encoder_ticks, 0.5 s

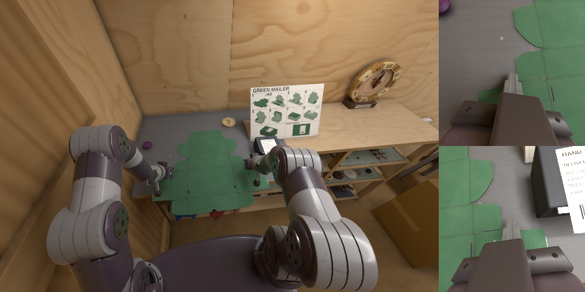R joints 14 -8 92 67 -45 -12 34, 493 -263 918, 63 -1 -78, -2 -100 -1, 0. L joints 0 33 27 108 -28 -27 9, 521 142 918, 58 -22 -78, -34 -94 0, 0. Torso joints 745. Base. Camera 16 -12 1619, 66 -13 -74, -19 -98 0
2210,1952,3096,2806,1539,1911,2439,0,2046,2423,2355,3276,1733,1739,2152,0,745,0,0,2048

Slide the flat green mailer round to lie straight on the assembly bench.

2221,1967,3084,2804,1529,1911,2439,0,2034,2430,2355,3273,1732,1736,2162,0,745,0,0,2048
